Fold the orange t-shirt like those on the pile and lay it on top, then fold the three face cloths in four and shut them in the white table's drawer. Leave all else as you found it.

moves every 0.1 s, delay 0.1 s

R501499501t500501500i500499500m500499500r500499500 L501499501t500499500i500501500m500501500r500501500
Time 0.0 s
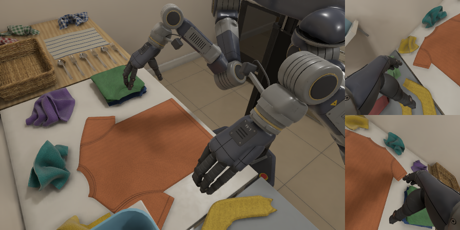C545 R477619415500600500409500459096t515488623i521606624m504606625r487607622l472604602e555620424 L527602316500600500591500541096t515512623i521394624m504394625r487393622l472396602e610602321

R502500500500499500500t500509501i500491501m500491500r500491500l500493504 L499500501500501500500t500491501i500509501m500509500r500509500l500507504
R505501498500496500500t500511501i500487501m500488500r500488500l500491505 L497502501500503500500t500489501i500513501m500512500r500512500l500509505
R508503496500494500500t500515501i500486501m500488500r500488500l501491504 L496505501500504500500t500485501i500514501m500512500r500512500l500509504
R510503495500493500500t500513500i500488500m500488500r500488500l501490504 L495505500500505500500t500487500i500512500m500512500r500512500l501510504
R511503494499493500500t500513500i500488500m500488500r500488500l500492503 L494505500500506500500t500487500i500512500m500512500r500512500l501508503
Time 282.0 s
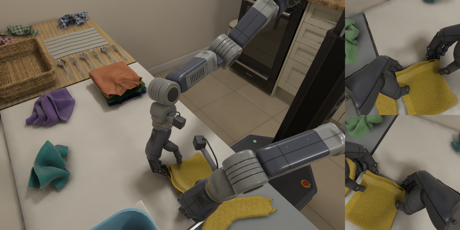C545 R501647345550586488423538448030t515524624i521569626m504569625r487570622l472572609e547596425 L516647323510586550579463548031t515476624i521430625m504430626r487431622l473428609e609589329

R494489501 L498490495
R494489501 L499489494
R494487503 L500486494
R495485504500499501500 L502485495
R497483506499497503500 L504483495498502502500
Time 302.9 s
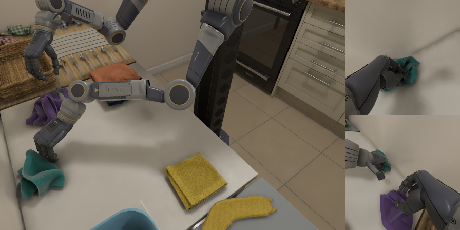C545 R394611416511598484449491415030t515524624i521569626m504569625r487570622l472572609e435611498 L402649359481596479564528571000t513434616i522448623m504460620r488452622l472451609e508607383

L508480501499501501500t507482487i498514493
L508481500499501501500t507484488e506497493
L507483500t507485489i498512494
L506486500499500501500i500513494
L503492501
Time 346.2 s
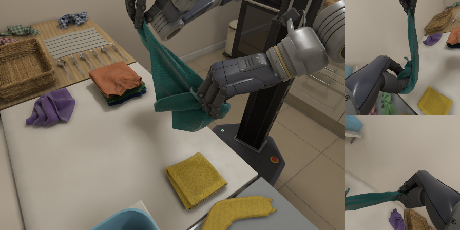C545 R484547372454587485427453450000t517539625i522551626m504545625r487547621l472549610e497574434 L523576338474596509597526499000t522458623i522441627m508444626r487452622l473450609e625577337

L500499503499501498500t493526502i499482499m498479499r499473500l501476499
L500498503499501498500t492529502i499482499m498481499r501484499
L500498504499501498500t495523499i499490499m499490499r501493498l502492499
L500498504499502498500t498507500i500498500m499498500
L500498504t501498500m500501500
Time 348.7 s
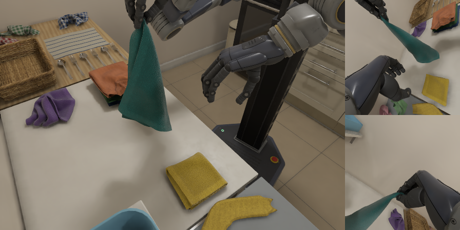C545 R484547372454587485427453450000t517539625i522551626m504545625r487547621l472549610e497573434 L531576344484597482597511477045t515483624i521423626m504423625r487422622l473420609e627571335

L512507513488508502500e513505500
L510510516489508503500e514508501
L508513518489508504500
L507514520489508504500
L506515521490508503500
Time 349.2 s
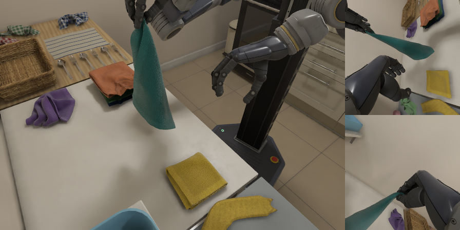C545 R484547372454587485427453450000t517539625i522551626m504545625r487547621l472549610e497573434 L537580351476590464591509461045t515483624i521423626m504423625r487422622l473420609e634575336

L504516521491507503500
L502515520492506503500
L502514518493505502500
L502512516494504502500
L501510513496504502500
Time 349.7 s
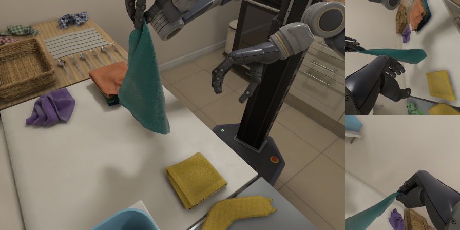C545 R484547372454587485427453450000t517539625i522551626m504545625r487547621l472549610e497573434 L538588360466582454586507449045t515483624i521423626m504423625r487422622l473420609e637583338

L501505508498502501500
hold
hold
hold
hold
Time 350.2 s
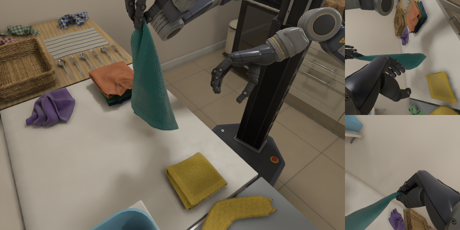C545 R484547372454587485427453450000t517539625i522551626m504545625r487547621l472549610e497573434 L538591364462579451583506445045t515483624i521423626m504423625r487422622l473420609e638585339

hold
hold
hold
hold
hold
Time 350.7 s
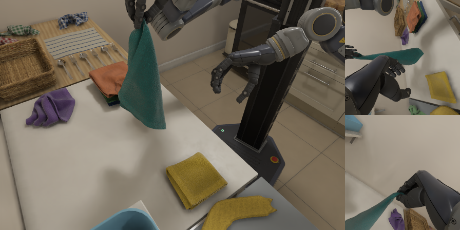C545 R484547372454587485427453450000t517539625i522551626m504545625r487547621l472549610e497573434 L538591364462579451583506445045t515483624i521423626m504423625r487422622l473420609e638585339

hold
hold
hold
hold
hold
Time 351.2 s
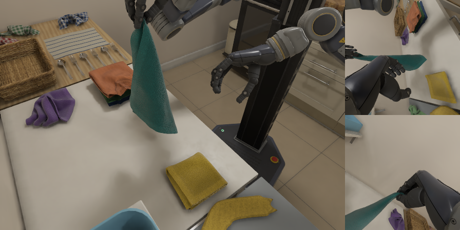C545 R484547372454587485427453450000t517539625i522551626m504545625r487547621l472549610e497573434 L538591364462579451583506445045t515483624i521423626m504423625r487422622l473420609e638585339

hold
hold
hold
hold
hold
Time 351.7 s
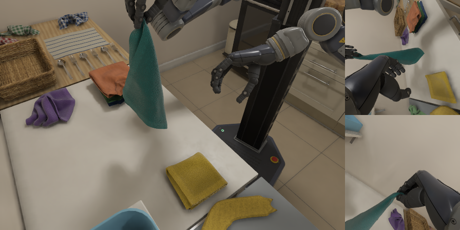C545 R484547372454587485427453450000t517539625i522551626m504545625r487547621l472549610e497573434 L538591364462579451583506445045t515483624i521423626m504423625r487422622l473420609e638585339

hold
hold
hold
hold
hold
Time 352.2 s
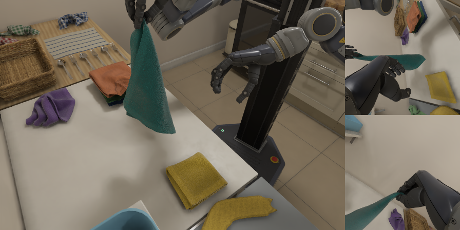C545 R484547372454587485427453450000t517539625i522551626m504545625r487547621l472549610e497573434 L538591364462579451583506445045t515483624i521423626m504423625r487422622l473420609e638585339

hold
hold
hold
hold
hold
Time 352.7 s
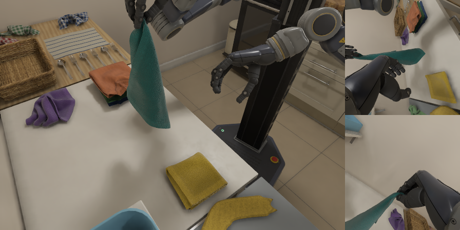C545 R484547372454587485427453450000t517539625i522551626m504545625r487547621l472549610e497573434 L538591364462579451583506445045t515483624i521423626m504423625r487422622l473420609e638585339

hold
hold
hold
hold
hold
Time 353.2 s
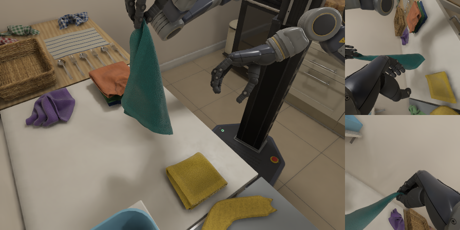C545 R484547372454587485427453450000t517539625i522551626m504545625r487547621l472549610e497573434 L538591364462579451583506445045t515483624i521423626m504423625r487422622l473420609e638585339

hold
hold
hold
hold
hold
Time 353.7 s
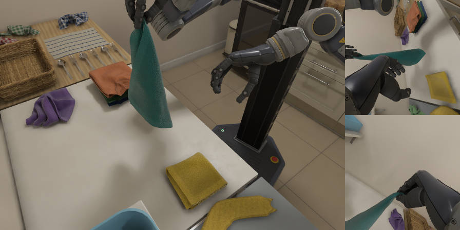C545 R484547372454587485427453450000t517539625i522551626m504545625r487547621l472549610e497573434 L538591364462579451583506445045t515483624i521423626m504423625r487422622l473420609e638585339

hold
hold
hold
hold
hold
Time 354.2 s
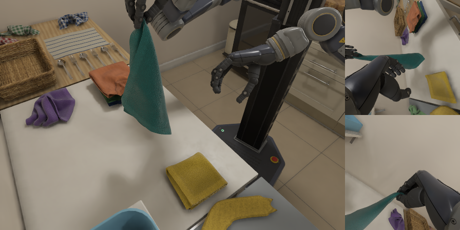C545 R484547372454587485427453450000t517539625i522551626m504545625r487547621l472549610e497573434 L538591364462579451583506445045t515483624i521423626m504423625r487422622l473420609e638585339

hold
hold
hold
hold
hold
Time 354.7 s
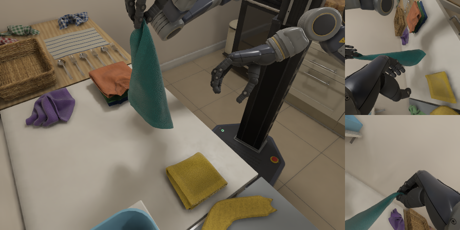C545 R484547372454587485427453450000t517539625i522551626m504545625r487547621l472549610e497573434 L538591364462579451583506445045t515483624i521423626m504423625r487422622l473420609e638585339

hold
hold
hold
hold
hold
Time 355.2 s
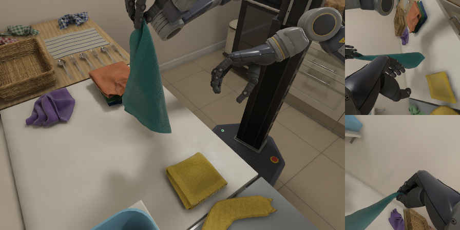C545 R484547372454587485427453450000t517539625i522551626m504545625r487547621l472549610e497573434 L538591364462579451583506445045t515483624i521423626m504423625r487422622l473420609e638585339

hold
hold
hold
hold
hold
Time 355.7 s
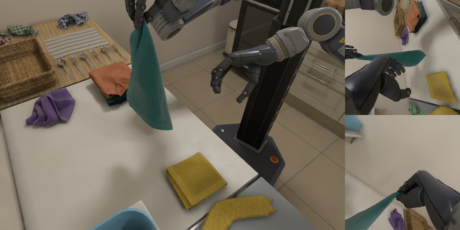C545 R484547372454587485427453450000t517539625i522551626m504545625r487547621l472549610e497573434 L538591364462579451583506445045t515483624i521423626m504423625r487422622l473420609e638585339

hold
hold
hold
hold
hold
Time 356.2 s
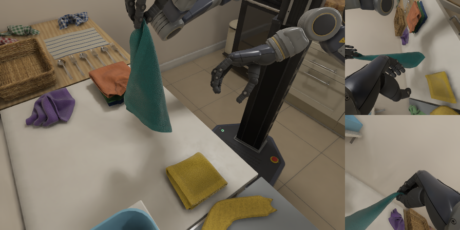C545 R484547372454587485427453450000t517539625i522551626m504545625r487547621l472549610e497573434 L538591364462579451583506445045t515483624i521423626m504423625r487422622l473420609e638585339

hold
hold
hold
hold
hold
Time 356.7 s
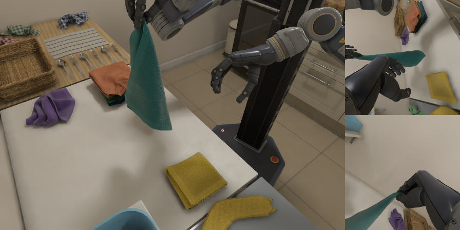C545 R484547372454587485427453450000t517539625i522551626m504545625r487547621l472549610e497573434 L538591364462579451583506445045t515483624i521423626m504423625r487422622l473420609e638585339

hold
hold
hold
hold
hold
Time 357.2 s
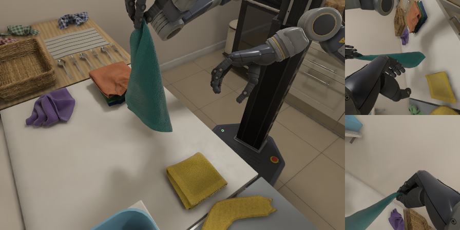C545 R484547372454587485427453450000t517539625i522551626m504545625r487547621l472549610e497573434 L538591364462579451583506445045t515483624i521423626m504423625r487422622l473420609e638585339

hold
hold
hold
hold
hold
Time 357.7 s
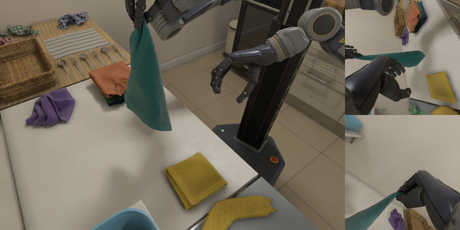C545 R484547372454587485427453450000t517539625i522551626m504545625r487547621l472549610e497573434 L538591364462579451583506445045t515483624i521423626m504423625r487422622l473420609e638585339

hold
R501499502500499500500
R501499502501498501500
R501499502502497502500
R502500502502496503500
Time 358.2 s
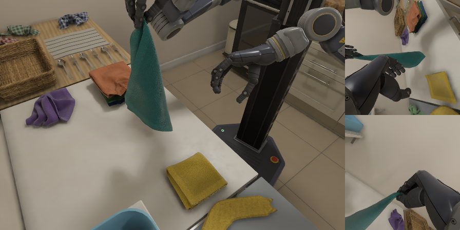C545 R484547372453587485428453448000t517539625i522551626m504545625r487547621l472549610e497574434 L538591364462579451583506445045t515483624i521423626m504423625r487422622l473420609e638585339

R502500502502495503500
R502499502503495503500e495499506
R501499502503494504500
R502499502504493505500
R502500503504492505500
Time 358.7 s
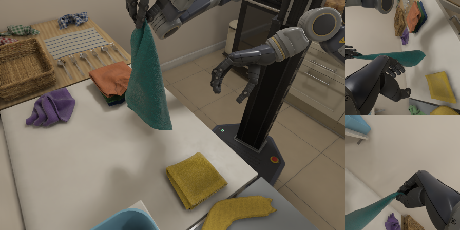C545 R485547372450585485435452441000t517539625i522551626m504545625r487547621l472549610e495574437 L538591364462579451583506445045t515483624i521423626m504423625r487422622l473420609e638585339

R502500503504492505500
R503500503505491505500
R503500503505491506500
R502500503505490506500
R502500503506490507500
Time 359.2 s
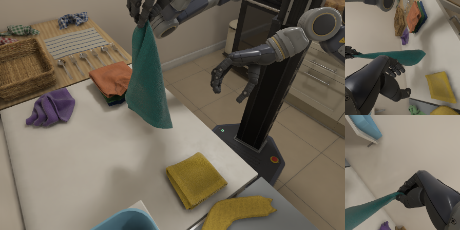C545 R485547373443581484453452426000t517539625i522551626m504545625r487547621l472549610e493575441 L538591364462579451583506445045t515483624i521423626m504423625r487422622l473420609e638585339

R503499503506490507500
R503499503506489507500
R503500503506488507500
R503500504506488507500
R502500504506489507500
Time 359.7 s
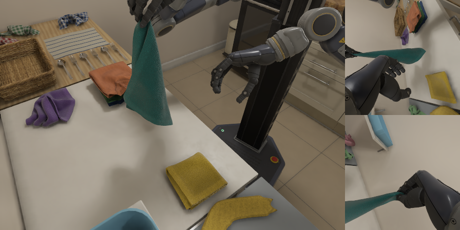C545 R486547374436575481475457413000t517539625i522551626m504545625r487547621l472549610e491577446 L538591364462579451583506445045t515483624i521423626m504423625r487422622l473420609e638585339

R502500504506489508500
R503500504506488508500
R503500504506488507500e495499513
R503500503506488507500
R503500503507488508500
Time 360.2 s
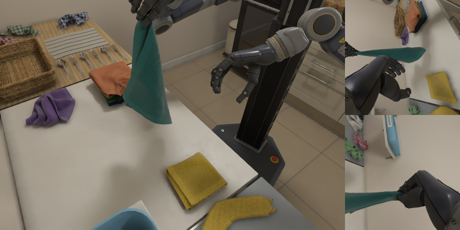C545 R487548376431568475501466406000t517540624i522552626m504545625r487547621l472549610e488577453 L538591364462579451583506445045t515483624i521423626m504423625r487422622l473420609e638585339

R502500504506489507500
R502499504506489507500
R502500504506489507500t505544473
R503500503506490507500
R502500503505491506500
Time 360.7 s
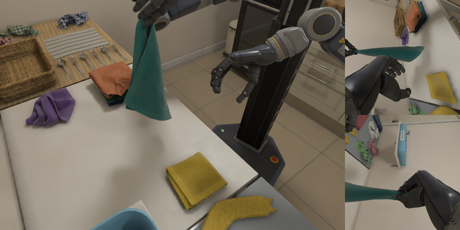C545 R488547377428561467526479406000t517540624i522552626m504545625r487547621l472549610e487577458 L538591364462579451583506445045t515483624i521423626m504423625r487422622l473420609e638585339

R502499503505491506500
R502499503505491506500
R502499503505491505500
R502500503504492505500
R502500503504493505500
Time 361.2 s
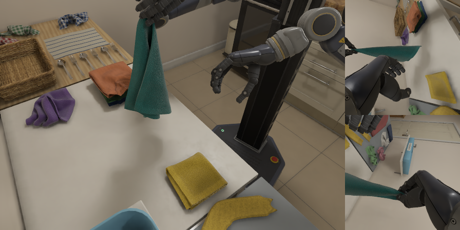C545 R488547378428557461543493410000t517540624i522552626m504545625r487547621l472549610e485576461 L538591364462579451583506445045t515483624i521423626m504423625r487422622l473420609e638585339

R502500502504494504500
R501499502503495503500
R501499502503495503500
R501499502502496503500
R502500502502497502500
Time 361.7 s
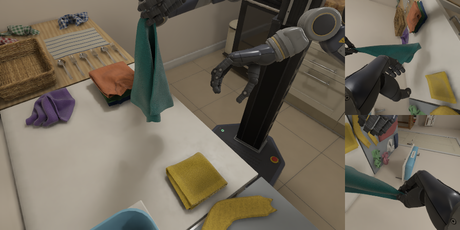C545 R489547378428554456554502416000t517540624i522552626m504545625r487547621l472549610e485575463 L538591364462579451583506445045t515483624i521423626m504423625r487422622l473420609e638585339

R502500502501497502500
R501499501
hold
hold
hold
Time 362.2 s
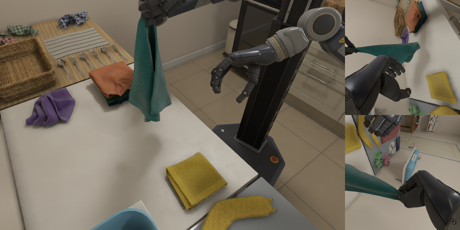C545 R489547379429553454557505418000t517540624i522552626m504545625r487547621l472549610e485575463 L538591364462579451583506445045t515483624i521423626m504423625r487422622l473420609e638585339

hold
hold
R502500500
hold
R502499501
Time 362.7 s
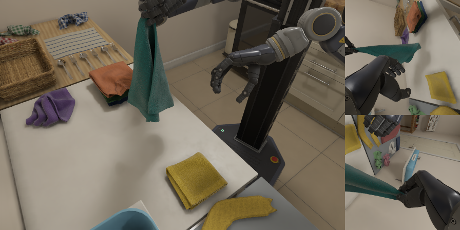C545 R489548378429553454557505418000t517540624i522552626m504545625r487547621l472549610e485575463 L538591364462579451583506445045t515483624i521423626m504423625r487422622l473420609e638585339

R502499501
hold
hold
hold
hold
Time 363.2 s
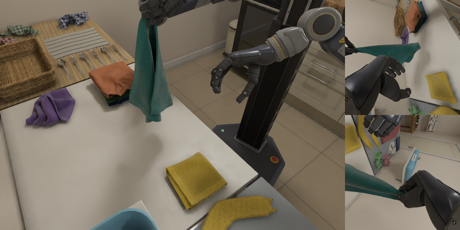C545 R489548378429553454557505418000t517540624i522552626m504545625r487547621l472549610e485575463 L538591364462579451583506445045t515483624i521423626m504423625r487422622l473420609e638585339

hold
R501499501501499500500 L501500501499502500500
R501499502501498500500 L501500500499503501500
R502499502500496500500 L500500500500504501500
R502500502499495500500 L500500501500505502500e507501501
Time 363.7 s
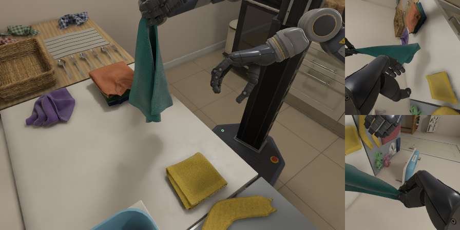C545 R489548378429553453558506419000t517540624i522552626m504545625r487547621l472549610e485575463 L538591364461578451582506443045t515483624i521423626m504423625r487422622l473420609e638585339

R501500502500495500500 L500501501499506502500
R502499502500494500500 L501501501499507502500
R502499502500493500500 L501501500499508503500
R502499502500492500500 L501501500499509503500
R502500502500492500500 L500501501498510503500
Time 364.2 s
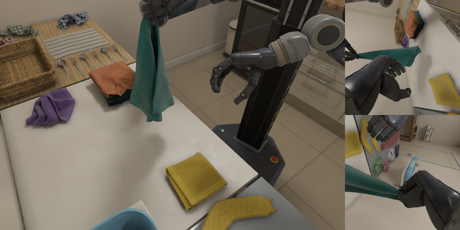C545 R490548379435553446567505426000t517541624i522553626m504545625r487547621l472549610e485578465 L538592364452576456574508433045t515483624i521423626m504423625r487422622l473420609e643587340

R502500503500491500500 L500501501498510503500
R502500503500490500500 L500501501499511504500
R503500503500490500500e501504503 L500501500499512504500
R503500502500489500500 L500502500498512504500
R502499502500488500500 L500502500498513504500
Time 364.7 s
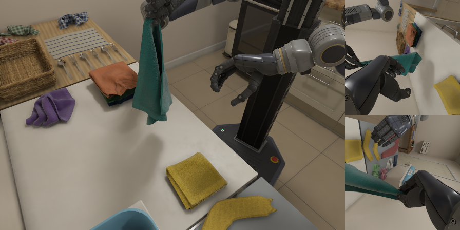C545 R491548379446553435579505438000t517541624i522553627m504545625r487547621l472549610e486580466 L537592365439571465558510419045t515483624i521423626m504423625r487422622l473420609e647591343

R503500503500488500500 L500502500498514504500
R503500503500488500500 L499502500498514504500
R502500503500488500500 L499501500498514504500
R502500502500488500500 L500502501498514505500e496504502
R503500502500488500500 L500502500498514505500
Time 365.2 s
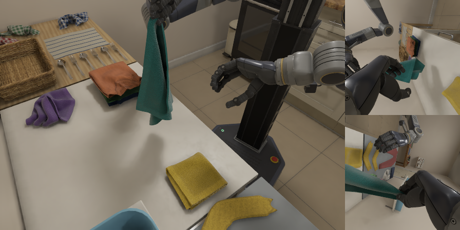C545 R493548380462553424591505458000t517541624i522554627m504545625r487547621l472549610e486582466 L536593365427565480535511407045t515483624i521423626m504423625r487422622l473420609e648596345

R503499503500488500500 L499502499498514504500
R503499503500488501500 L499502500497514504500
R502500502500488500500 L499502501497514504500
R502500502500488500500 L499501500498514504500
R502500502500488500500e499495496 L499502500498513504500
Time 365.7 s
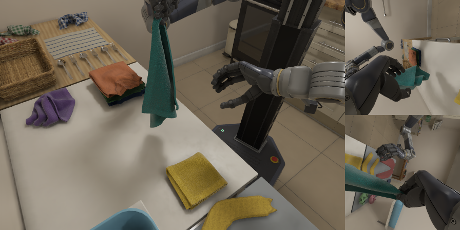C545 R495548381480553417598505480000t518542624i522554627m504545625r487547621l472549610e487582463 L534594365419558499508509401045t515483624i521423626m504423625r487422622l473420609e644598346

R502500502500489500500 L499502500498512504500
R502500502500490500500 L499502500498512504500
R503499501500490500500 L499501500498512504500
R502499501500491501500 L499501500499511503500e489493496
R502500502500491501500e499493497 L499501500499510503500
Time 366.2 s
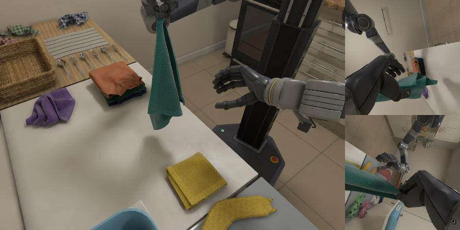C545 R496549381497553415600505499000t518542624i522554627m504545625r487547621l472549610e487579460 L533595366416552515485506401045t515483624i521423626m504423625r487422622l473420609e637597345

R502500502500492500500e498493500 L499501500498509503500
R502500502500493500500e497492501 L499501500499508502500
R502499501500494500500 L499501501499507502500
R502499501500495500500e498493501 L500500500499506502500
R502499501500495500500e497491503 L500500500499505502500
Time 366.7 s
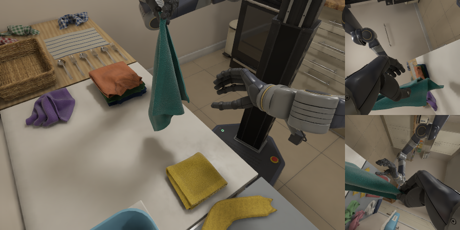C545 R497549381510553416599505515000t518542624i522554627m504545625r487547621l472549610e486576460 L532596366418548530467502406045t515483624i521423626m504423625r487422622l473420609e632595344

R501500501500496500500e497492504 L500500501499504501500
R502500501500497500500e498494502 L501500501499503501500
R501499501
hold
hold
